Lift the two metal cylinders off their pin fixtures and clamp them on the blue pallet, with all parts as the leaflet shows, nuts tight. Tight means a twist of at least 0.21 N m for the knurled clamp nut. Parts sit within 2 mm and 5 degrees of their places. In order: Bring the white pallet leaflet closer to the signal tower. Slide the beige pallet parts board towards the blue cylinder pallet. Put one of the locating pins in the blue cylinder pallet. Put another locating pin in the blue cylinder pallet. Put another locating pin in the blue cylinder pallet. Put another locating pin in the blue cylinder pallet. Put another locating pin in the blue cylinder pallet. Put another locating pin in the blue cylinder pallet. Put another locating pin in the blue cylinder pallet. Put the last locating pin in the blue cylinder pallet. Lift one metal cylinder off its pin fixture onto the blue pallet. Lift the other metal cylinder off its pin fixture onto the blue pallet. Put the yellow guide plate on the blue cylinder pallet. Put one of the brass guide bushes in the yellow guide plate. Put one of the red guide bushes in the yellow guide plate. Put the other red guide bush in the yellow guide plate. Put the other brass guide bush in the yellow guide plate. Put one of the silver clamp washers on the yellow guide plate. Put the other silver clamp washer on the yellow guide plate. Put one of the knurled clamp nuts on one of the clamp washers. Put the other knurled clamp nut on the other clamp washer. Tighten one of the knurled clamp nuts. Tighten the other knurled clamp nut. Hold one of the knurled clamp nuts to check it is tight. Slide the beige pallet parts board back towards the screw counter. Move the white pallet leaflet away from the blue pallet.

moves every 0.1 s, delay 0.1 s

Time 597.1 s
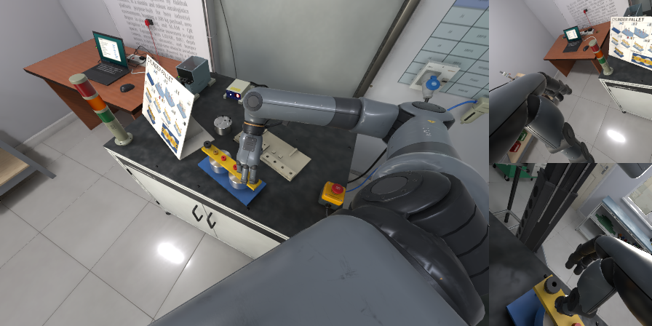C554 R511629335500600501474500403049t517514623i526579624m506579624r487541566e591569322 L372532270500600499547499412096t517513622i529394623m506393625r482393621e386544181 E472554

R505508499500493499500
hold
hold
R500501499t500501500
R500505499t500505500i500496500m500495500
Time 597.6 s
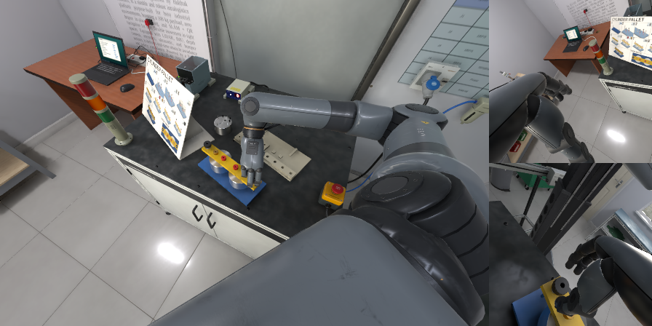C554 R513632335500600500486500401049t517514623i526579624m506579624r487541566e590570322 L372532270500600499547499412096t517513622i529394623m506393625r482393621e386544181 E472554

R501509500
R501510501t500505500i500496500m500495500
R500510500t500504500i500496500m500495500
R500508500i500496500m500495500
R500505500t500503500i500496500m500495500
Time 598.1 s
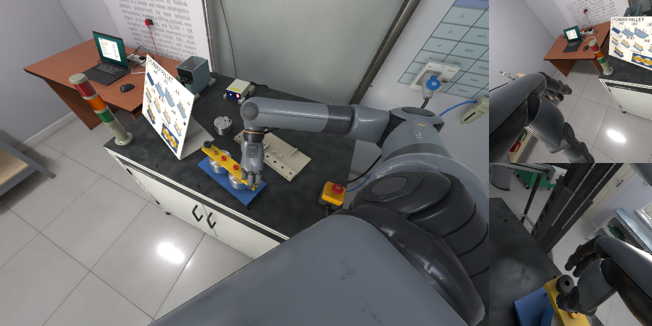C554 R513637335500600500486500401038t517519623i526574624m506573624r487541566e590572322 L372532270500600499547499412096t517513622i529394623m506393625r482393621e386544181 E472554

R500502500t500503500i500496500m500495500
Ri500496500m500495500
Rt500503500i500496500m500495500
R500500500499502500500t500503500i500496500m500499500
R500500500499514500500t500503501i500496501m500501500e509493496
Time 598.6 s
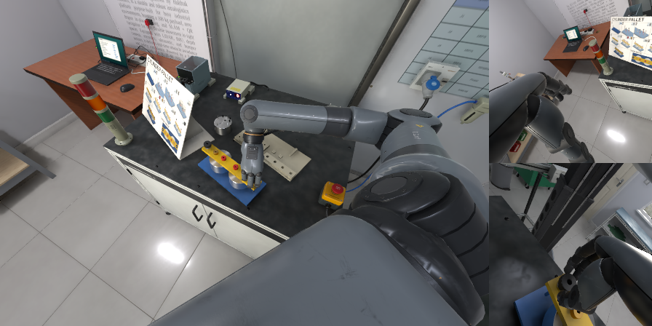C554 R513638335500600500485500401027t517523623i525568624m506566625r487541566e589573322 L372532270500600499547499412096t517513622i529394623m506393625r482393621e386544181 E472554

R501500500500527500500t500504501
R501500500500533500500t500504499i500499499m500497499
R500500499500531501500t501514496i500494497m500491497r500500498
R500500500500520501500t503523492i499489496m500487495r500500497
R499499500
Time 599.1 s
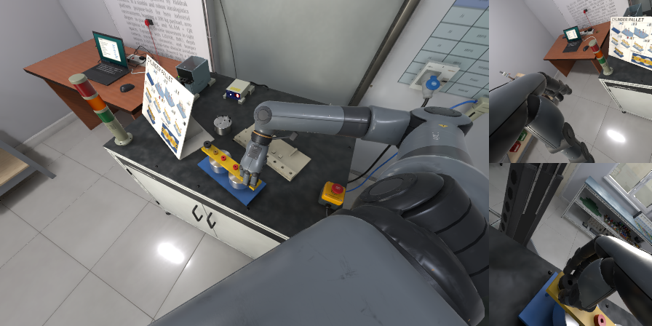C554 R513638335500600500445500417024t516526623i525565624m506566625r487541566e597568317 L372532270500600499547499412096t517513622i529394623m506393625r482393621e386543181 E472554

Rt504517495i499493498m500489496r500500497
Rt505520494i499492498m500488496r500500497
R499499500500503500500t505524492i499490497m500487495
R499499500500517500500r500500497
R499499500500531500500t505526491i499487496m500485494
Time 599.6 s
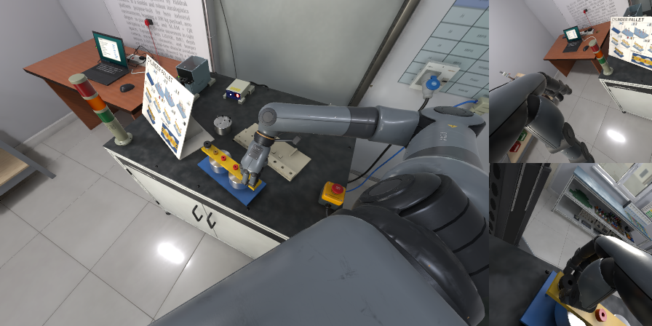C554 R513638334500600500439499421022t516527623i525564624m506565625r487541562e599567315 L372532270500600499547499412096t517513622i529394623m506393625r482393621e386543181 E472554

R499499500501538500500r500501497e518471485
R499499500500538500500
R499498500500525500500
Rt510526491i499490497m500484494r500501498
R499499502
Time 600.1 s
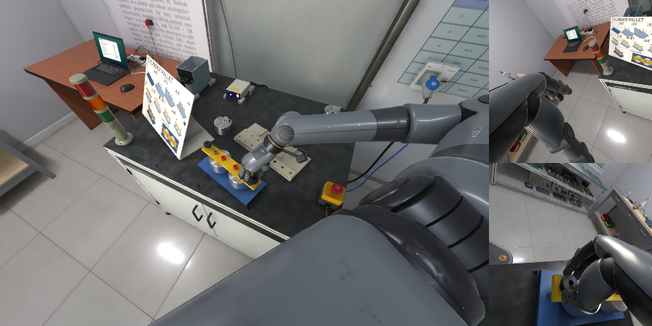C554 R513638334500600500406500466020t512527623i525562624m506565625r487542558e607555309 L372532270500600499547499412096t517513622i529394623m506393625r482393621e386543182 E472554

R499499502500501501500
Rt511527491r500501500
hold
hold
hold
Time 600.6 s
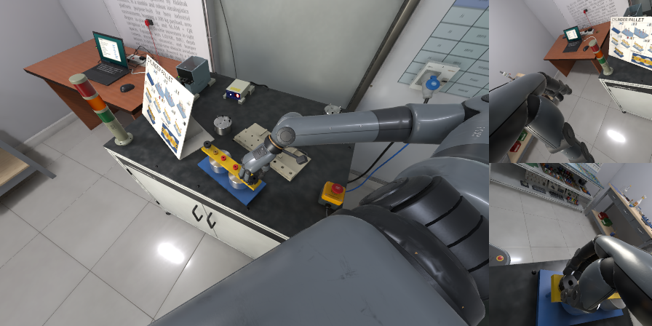C554 R513638334500600500405499468021t513527623i525562624m506565625r486543556e607555309 L372532270500600499547499412096t517513622i529394623m506393625r482393621e386543182 E472554

Rt511527491
hold
hold
hold
Rt505514497i499495499m500492497
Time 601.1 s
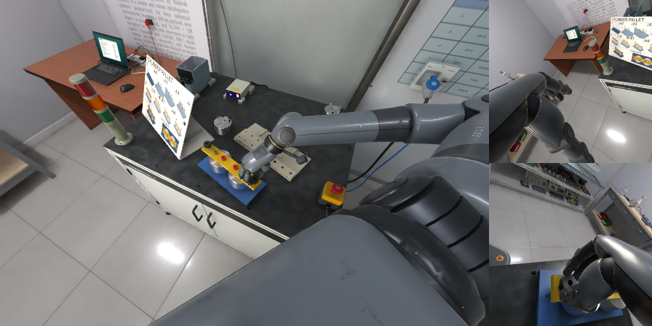C554 R513638334500600500405499468021t515526623i525563624m506565625r486543557e607555309 L372532270500600499547499412096t517513622i529394623m506393625r482393621e386543182 E472554

R499500501t499500500i500499500m500499500
Rt500499500i500501500m500501500
R500500501t500499500i500502500m500502500
R501499501t501499500i500502500m500503500
R501498500t501498500i500503500m500503500
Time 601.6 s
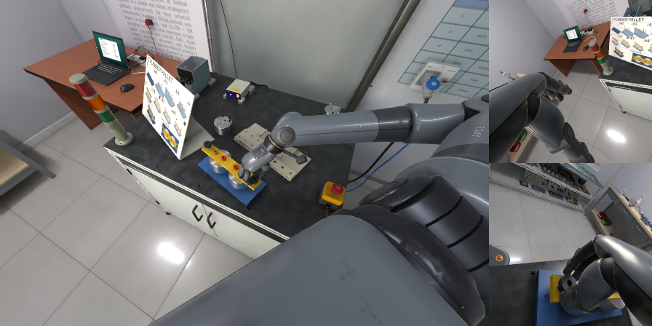C554 R513638335500600500405499468026t514524624i525565625m506566625r486543557e607555309 L372532270500600499547499412096t517513622i529394623m506393625r482393621e386543182 E472554

R500495500t501493500i501509500m500509500r500498504
R500490500t502493500i501513500m500510500r500497506
R501482500500501499500i501509500m500508499r500498507
R503476501500503499500m500503499r500499506
R506469505500508500500r500500504
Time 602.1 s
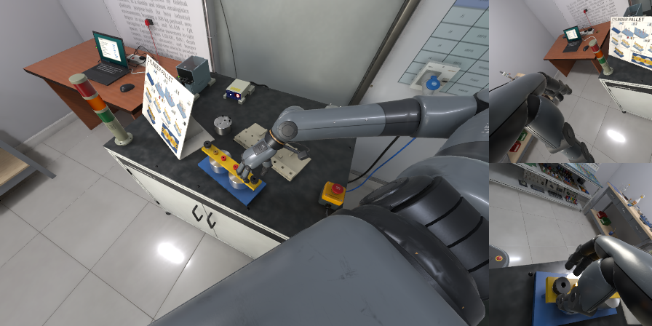C554 R513633335500600500405500469043t516517624i526577625m506577625r487540562e608551308 L372532270500600499547499412096t517513622i529394623m506393625r482393621e386544181 E472554

R509466508500513500500
R511468510500516500500r500500501
R512473510499517500500r500500501
R512477511499517500500
R512480511500517500500
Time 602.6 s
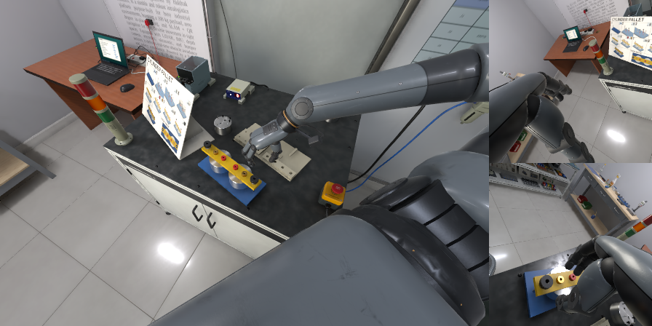C554 R518615339500600500400500495045t516516624i526577625m506577624r487540566e606526302 L372532270500600499547499412096t517513622i529394623m506393625r482393621e386543182 E472554

R512487510500516500500
R510492509500513500500
R506497505500508500500
hold
hold
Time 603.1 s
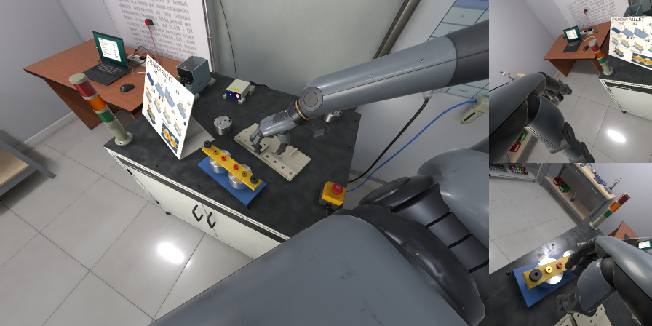C554 R523610343500600500402500518045t516516624i526577625m506577624r487540567e602511295 L372532270500600499547499412096t517513622i529394623m506393625r482393621e386543182 E472554

hold
hold
hold
R500500499
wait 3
B500500503
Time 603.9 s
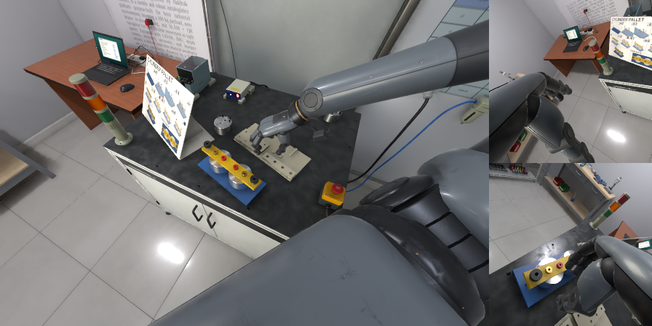C554 R523610343500600500402500518045t516516624i526577625m506577624r487540567e601511295 L372532270500600499547499412096t517513622i529394623m506393625r482393621e386543181 E472554

B500500512
B500500526
B500500541
R498499499 L499500498 B500500553
L498500497 B500500562
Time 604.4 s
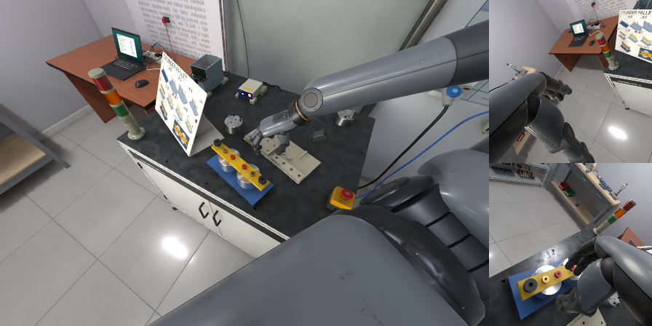C554 R522610343499600500402499518045t516516624i526577625m506577624r487540567e603511292 L372532270500600499547499412096t517513622i529394623m506393625r482393621e385543184 E472554

R498500499 B500500569
B500500574
B500500577
B500500576
L500500499 B500500573
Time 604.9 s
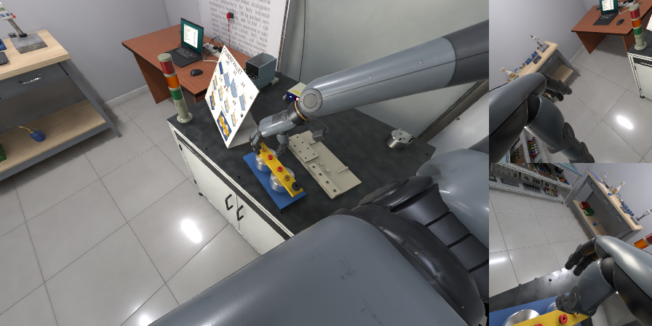C554 R522610343500600500402500518045t516516624i526577625m506577624r487540567e604511292 L372532270500600499547499412096t517513622i529394623m506393625r482393621e385544185 E472554

B500500568
B501500561
L501500501 B501500551
B500500537
R502500501 B500500524
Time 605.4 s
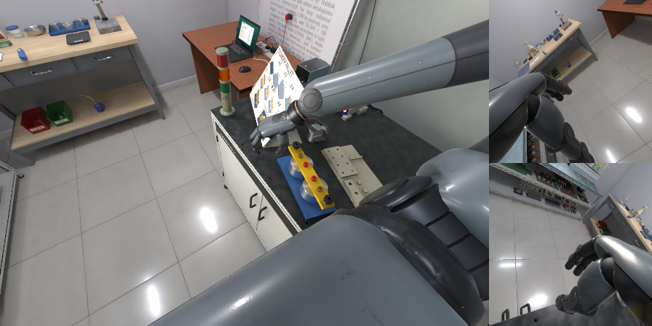C554 R522610343500600500402500518045t516516624i526577625m506577624r487540567e602511295 L372532270500600499547499412096t517513622i529394623m506393625r482393621e386544182 E472554

L502499501 B500500511
R502500500 L502499502 B506500503
B517500499
B531500499
B544500501
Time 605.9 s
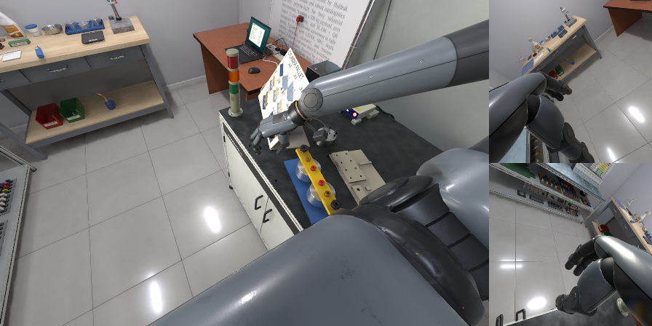C554 R522610344499600501402499518045t516516624i526577625m506577624r487540567e601511295 L372531270500600500547500412096t517513622i529394623m506393625r482393621e385544182 E472554

B554500502
L496503506 B559500501
B561500501
B560500501
B554500501
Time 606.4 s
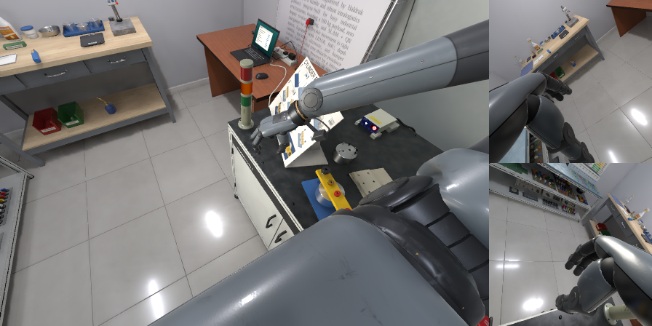C554 R523610343500600500402500518045t516516624i526577625m506577624r487540567e604511291 L372532270500600499547499412096t517513622i529394623m506393625r482393621e388544178 E472554

B544500500
B533500500
R502499497500500500500 B519500500
B507500497
B500500487
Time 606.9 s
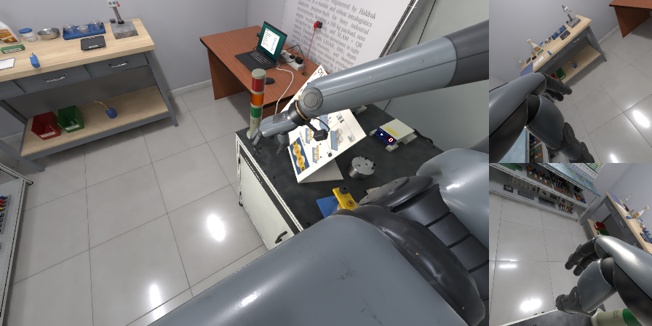C555 R523611343500600500402500518045t516516624i526577625m506577624r487540567e603511293 L372532270501600498547498412096t517513622i529394623m506393625r482393621e387543180 E472554

B498500471
L502499500 B499500455
R501501503 B500500442
L500501506 B500500434
B500500428
